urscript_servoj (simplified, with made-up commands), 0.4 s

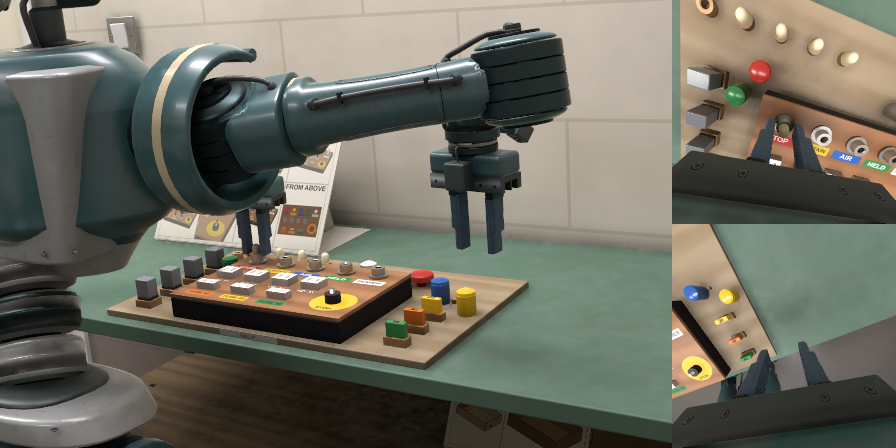R joints 118 74 -122 116 -86 83 -131, 384 -350 162, -1 -1 -100, -17 -99 1, 40. L joints 70 29 -77 88 73 -93 62, 496 121 80, 0 0 -100, 9 -100 0, 25. Torso joints 375. Base. Camera -730 -902 530, 79 55 -26, 55 -83 -9
right: servoj([2.0559, 1.2959, -2.1255, 2.0285, -1.4966, 1.4495, -2.2808])
right: rq_move(163)
left: servoj([1.2251, 0.5016, -1.3372, 1.5368, 1.2655, -1.6207, 1.0803])
left: rq_move(197)
set_torso([0.375])
set_base([0.000, 0.000, 0.0000])

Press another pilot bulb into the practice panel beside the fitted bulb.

left: servoj([1.2602, 0.5065, -1.3104, 1.5582, 1.2964, -1.6707, 1.0908])
